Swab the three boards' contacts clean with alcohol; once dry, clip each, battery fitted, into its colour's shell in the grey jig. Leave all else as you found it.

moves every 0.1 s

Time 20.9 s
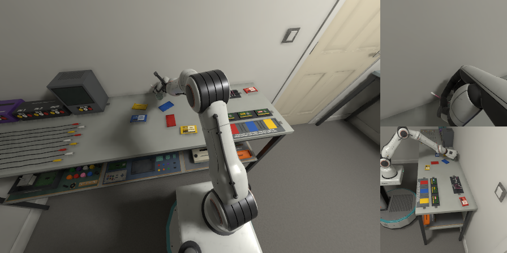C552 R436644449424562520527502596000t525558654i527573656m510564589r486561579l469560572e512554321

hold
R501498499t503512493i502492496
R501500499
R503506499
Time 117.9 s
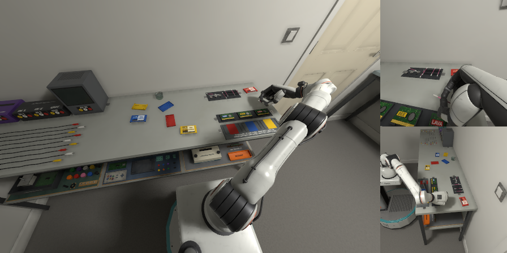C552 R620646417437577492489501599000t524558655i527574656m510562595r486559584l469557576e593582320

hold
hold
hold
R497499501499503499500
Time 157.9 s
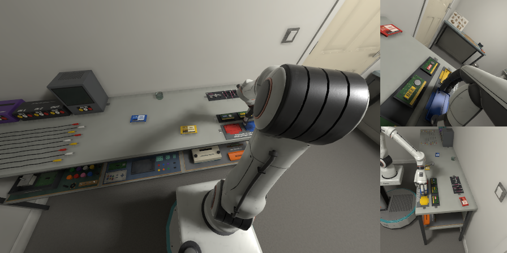C552 R598651377501600499599500516075t521517677i533612679m509615678r486559582l469558575e540533284

R500487500t500488500i500515500m500512500r500498506l501498509
R500488500t500492499i500508499r500499503l501499506
Rt500497500r500500503
R500497499r500500503
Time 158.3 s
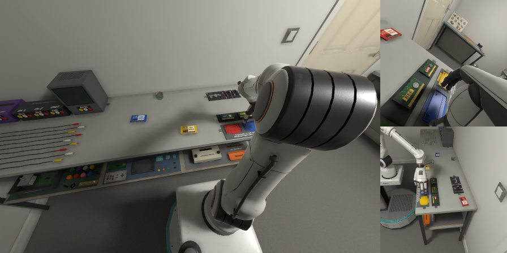C552 R598647378501600499599499515099t521506676i533627678m509627678r486558589l470555584e539532282

Rr500500503
Rr500500502
Rr500499502
Rt500498500i499503501m499492498
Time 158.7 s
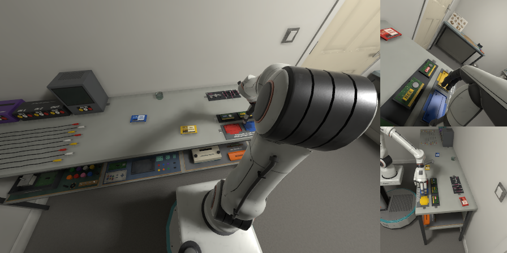C552 R598647377501600499599499516100t521506677i533627678m509627678r486558593l470556585e539532282

Rt500492500i495511501m498468487
Rt500484499i491513500m498442457
Rt500482498i491514498m500448437
Ri493510497m501473446
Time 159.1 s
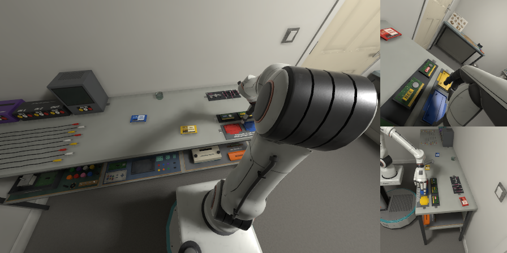C552 R598647377501600499599499515094t521490676i525642678m507568634r486557593l470556585e539532282

Rm501494479
Ri499503499m501499492
hold
hold
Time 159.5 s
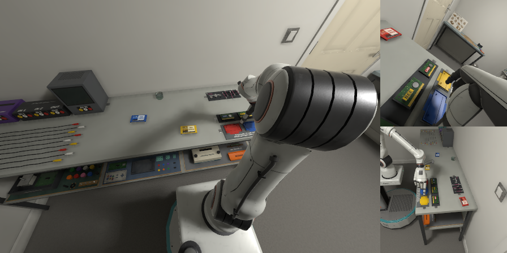C552 R598647377501600499599499515099t521485675i522649676m509562607r486557593l470556585e539532282

R497500501501496500500t500508501i500490502
R493500503501492500500t500514501i500484502
R487500506500485500500t500516501i500483501
R482500508500479500500t500514500i500487500
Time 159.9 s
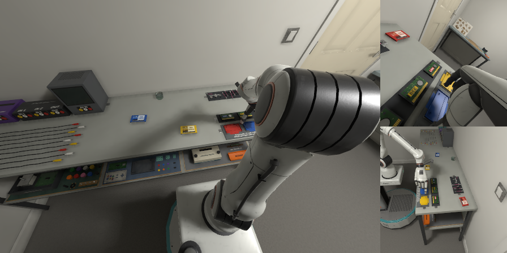C552 R596647379501600499597499524081t521496676i522635678m509561606r486557593l470556585e538532279

R479500509501474500500t500514500i500487500
R477501510501471500500t500514500i500486500
R476501511502470500500t500513500i499487497
R477501511502471501500t500511496i500487489
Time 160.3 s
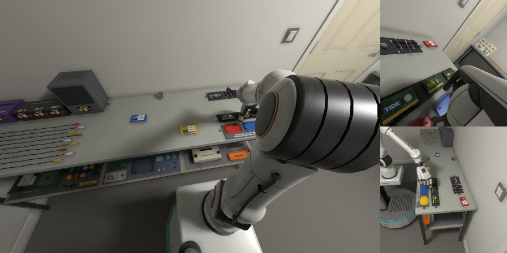C552 R585648384502600500577499564051t521516676i521615677m509561606r486557593l470556585e536531273

R479500509501474501500t500510491i501487481
R483500508501478501500t501510483i502489483
R484500507502480501500t501506487i502490491
R486500506502483501500t501503491i502490498
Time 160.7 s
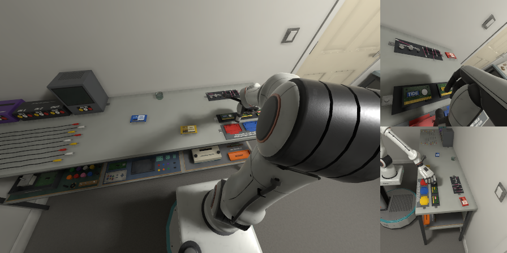C552 R578648387502600500553499585030t522529663i523600658m509561606r486557593l470556585e536531272

R488500506501485501500t501507494i501494500
R488501506501485501500t502511495i501495499
R488501506501485501500t501510497
R488500506501485501500t501507499i500498500
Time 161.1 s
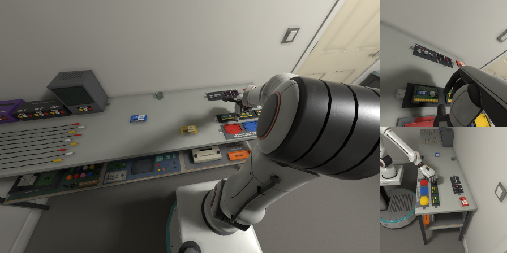C552 R573649390501600502531498595017t524538655i525591657m509561606r486557593l470556585e537531273

R488500506501485501500t500502500
R488501506501485501500t500501500
R487501506501485501500t500497500
R485502507501482501500t500501499i500496498m500501498r500500499l500500499
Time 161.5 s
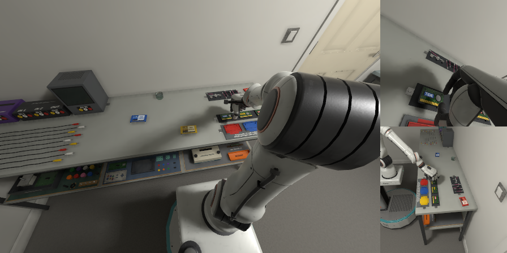C552 R567650393501600502506497600013t524541655i525591657m509561606r486557593l470556585e538531276

R484504508501480501500t500501500i500499500m500501500r500500501l501500500
R488507507501485501500t500503499i500498499m500500499r500501500
R492509504501491501500t500502500i500501500m500500501r500500501l500500501
R496506501
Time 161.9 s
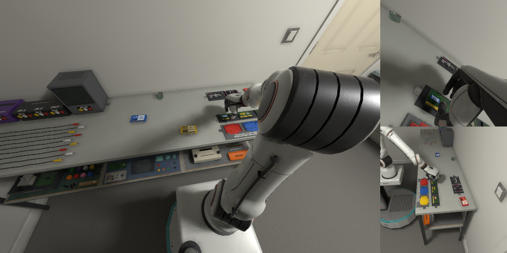C552 R562653395501600503484497599011t524543654i525589656m509562605r486557594l470556585e540532281

Rt500500501
hold
hold
R500505500t500502500i500498500
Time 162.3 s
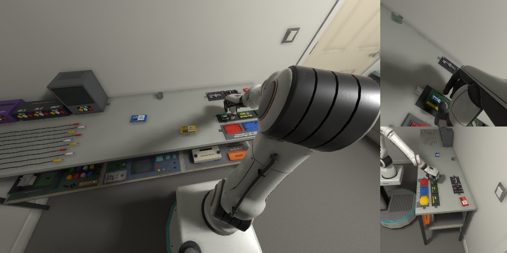C552 R562653395500600503484497599011t524543655i525590656m509562605r486557594l469555585e541532282

R500510500t500505500i500496500
R500510499i500496500
R500507499t500504500i500495500
R500504499i500495500
